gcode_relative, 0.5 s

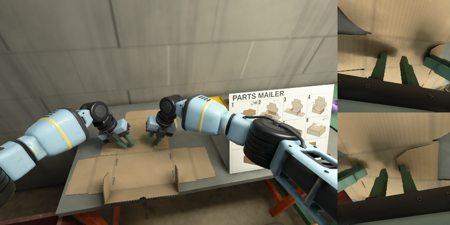R 617 -20 30, 2 40 -92, -6 -91 -40, 27. L 624 83 24, -2 -41 -91, -6 -91 41, 28. Base. Head -10 40. Camera 183 -15 552, 76 -13 -64, -17 -98 0

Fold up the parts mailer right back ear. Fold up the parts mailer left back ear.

T1 G91 G1 X0.0 Y0.0 Z0.0 A0.0 B0.0 C0.0 S28.1
T2 G91 G1 X0.8 Y6.6 Z15.5 A5.3 B-0.5 C0.5 S52.9
